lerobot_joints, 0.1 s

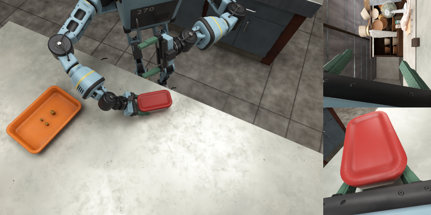R joints 100 51 -103 81 -31 45 91, 555 -199 19, 10 82 -57, 99 -13 -2, 77. L joints 111 11 -79 85 12 -4 -34, 570 -189 400, 34 -93 16, 33 -4 -94, 110. Torso joints 436. Camera 1036 -293 1018, -40 15 -90, 33 95 1
{"right_j1.pos": 100.3, "right_j2.pos": 50.7, "right_j3.pos": -102.7, "right_j4.pos": 80.6, "right_j5.pos": -30.7, "right_j6.pos": 45.5, "right_j7.pos": 90.8, "right_grip.pos": 70, "left_j1.pos": 110.7, "left_j2.pos": 10.9, "left_j3.pos": -78.7, "left_j4.pos": 85.5, "left_j5.pos": 12.3, "left_j6.pos": -4.3, "left_j7.pos": -33.9, "left_grip.pos": 100, "t1.pos": 436.3}

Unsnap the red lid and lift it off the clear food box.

{"right_j1.pos": 100.3, "right_j2.pos": 50.8, "right_j3.pos": -102.6, "right_j4.pos": 80.6, "right_j5.pos": -30.7, "right_j6.pos": 45.4, "right_j7.pos": 90.6, "right_grip.pos": 61, "left_j1.pos": 106.6, "left_j2.pos": 11.0, "left_j3.pos": -77.9, "left_j4.pos": 86.2, "left_j5.pos": 18.9, "left_j6.pos": -18.9, "left_j7.pos": -26.9, "left_grip.pos": 100, "t1.pos": 436.3}
